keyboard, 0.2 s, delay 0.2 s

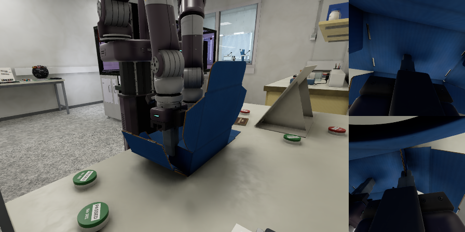R -12 225 442, 1 100 -1, -63 0 -77, 3. L 56 269 568, 0 100 0, -64 0 -76, 0. Base. Camera 283, 0 28 96, 100 2 0

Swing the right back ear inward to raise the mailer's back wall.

R> s1 L> a1 r46 w12 e13 z15
